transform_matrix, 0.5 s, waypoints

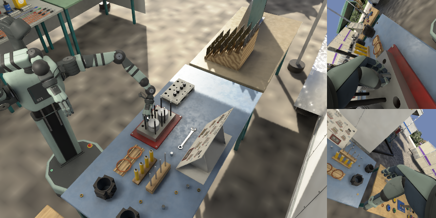R 475 9 556, 0 0 -100, 100 0 0, 81, tips 13 -10 103, 18 89 104, 3 90 105, -11 90 102. L 452 479 74, 10 3 -99, -50 87 -3, 11, tips 11 -27 104, 20 -50 104, 5 -52 105, -8 -36 47. Base. Camera 1397 -194 1428, -51 44 -74, 67 74 -1
right matrix: 0.000 1.000 -0.002 0.475 1.000 0.000 -0.002 0.009 -0.002 -0.002 -1.000 0.556; gripper: 0.081; thumb: 0.013 -0.010 0.103; index: 0.018 0.089 0.104; middle: 0.003 0.090 0.105; ring: -0.011 0.090 0.102
left matrix: -0.859 -0.501 0.103 0.452 -0.501 0.865 0.025 0.479 -0.102 -0.030 -0.994 0.074; gripper: 0.011; thumb: 0.011 -0.027 0.104; index: 0.020 -0.050 0.104; middle: 0.005 -0.052 0.105; ring: -0.008 -0.036 0.047
base: 0.000 0.000 0.000

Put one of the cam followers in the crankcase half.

right matrix: 0.001 1.000 -0.001 0.475 1.000 -0.001 -0.001 0.009 -0.001 -0.001 -1.000 0.556
left matrix: -0.857 -0.499 0.130 0.452 -0.499 0.866 0.036 0.470 -0.130 -0.034 -0.991 0.082; gripper: 0.000; thumb: 0.012 -0.037 0.101; index: 0.019 -0.049 0.104; middle: 0.005 -0.048 0.103; ring: -0.008 -0.037 0.046
